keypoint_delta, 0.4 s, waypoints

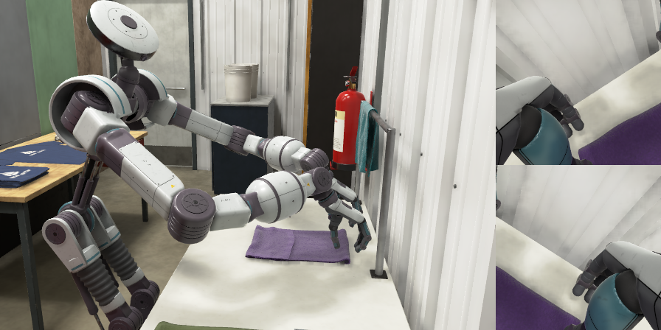R 336 641 1366, 1 100 0, 99 -1 -13, 46, tips 21 25 153, 30 91 155, 5 91 155. L 364 643 1574, 0 100 0, -99 0 13, 46, tips 21 -25 153, 30 -91 154, 6 -91 155. Base. Camera 1502, 0 26 97, 100 0 0

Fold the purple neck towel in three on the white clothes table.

R502533500496499500505499499t501500500 L510532496498500501498501501t500500500 B500500500
